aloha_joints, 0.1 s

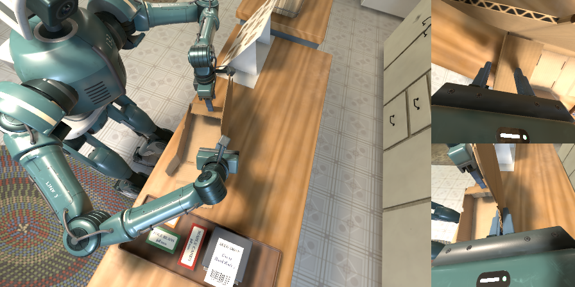R joints 69 37 -57 84 118 -71 -66, 517 -54 170, -6 85 -52, 97 17 16, 3. L joints 86 41 -80 120 78 -97 88, 422 135 106, 23 4 -97, 19 -98 1, 50. Torso joints 303. Base. Camera 543 -373 762, -7 46 -88, 95 31 9
[1.506, 0.708, -1.394, 2.088, 1.362, -1.701, 1.534, 0.46, 1.204, 0.640, -0.996, 1.471, 2.052, -1.245, -1.148, 0.02, 0.303, 0.000, 0.000, 0.000]

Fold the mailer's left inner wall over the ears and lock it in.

[1.460, 0.701, -1.458, 2.139, 1.196, -1.657, 1.588, 0.46, 1.175, 0.693, -0.993, 1.572, 2.029, -1.176, -1.176, 0.00, 0.304, 0.000, 0.000, 0.000]
